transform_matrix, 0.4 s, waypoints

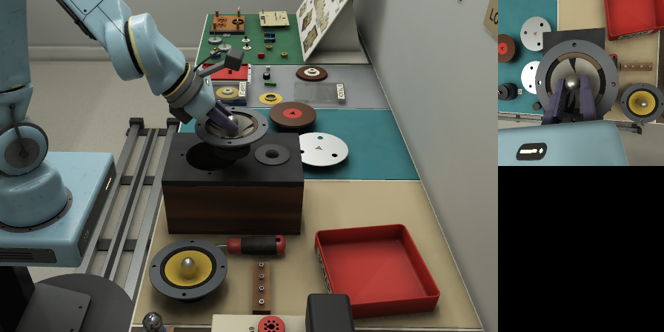R 510 -115 211, 67 12 -74, 19 -98 1, 21. Base. Camera 570 -805 641, -3 80 -60, 100 4 -1
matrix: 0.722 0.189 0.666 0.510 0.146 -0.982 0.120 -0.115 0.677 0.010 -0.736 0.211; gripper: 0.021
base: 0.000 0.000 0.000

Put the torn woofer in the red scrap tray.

matrix: 0.727 0.109 0.678 0.644 0.087 -0.994 0.067 -0.199 0.681 0.011 -0.732 0.207; gripper: 0.000
